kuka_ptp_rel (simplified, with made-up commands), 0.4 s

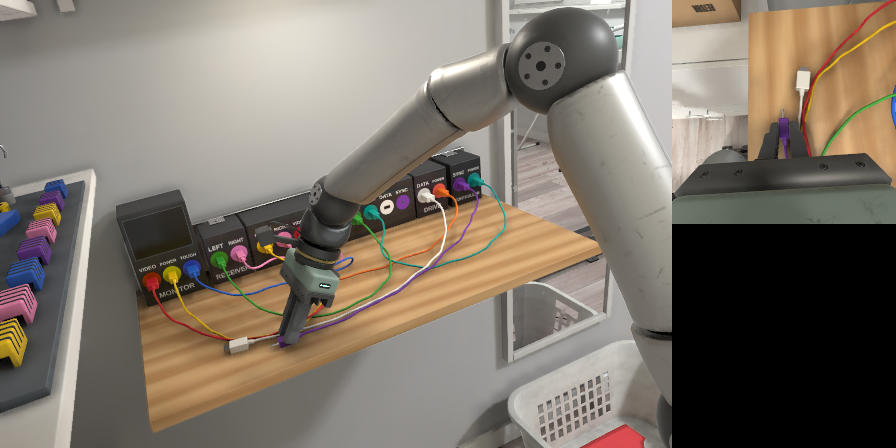R joints 11 24 19 104 29 45 -86, 568 139 20, 16 48 -86, 95 -31 0, 14. Torso joints 459. Base. Camera -17 473 482, 72 -57 -40, -66 -73 -15

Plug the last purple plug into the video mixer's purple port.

PTP_REL {A1 0.44, A2 -3.00, A3 -1.12, A4 -0.71, A5 -0.15, A6 2.13, A7 3.76}
GRIP(0.0)
